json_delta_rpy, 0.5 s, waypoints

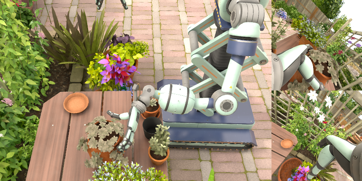R 585 93 1026, 0 0 -100, 100 0 0, 96, tips 15 -12 123, 21 106 124, 4 106 125, -13 107 122. L 565 566 782, 91 31 -28, 33 -94 4, 96, tips 15 36 106, 21 -130 107, 4 -130 108, -12 -131 105. Camera 446 1098 1738, 2 -61 -79, -100 -4 0

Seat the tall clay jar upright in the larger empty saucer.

{"right": {"position": {"x": 0.1, "y": -0.2, "z": -0.6}}, "left": {"position": {"x": 0.1, "y": -0.4, "z": -0.5}, "rotation": {"roll": -0.2, "pitch": 1.1, "yaw": -1.4}, "grip": 0.99, "thumb": {"thumb_x": 0.3, "thumb_y": -0.3, "thumb_z": -0.4}, "index": {"index_x": -0.1, "index_y": -0.1, "index_z": 0.2}, "middle": {"middle_x": 0.0, "middle_y": 0.0, "middle_z": -0.1}, "ring": {"ring_x": 0.0, "ring_y": 0.0, "ring_z": 0.1}}}
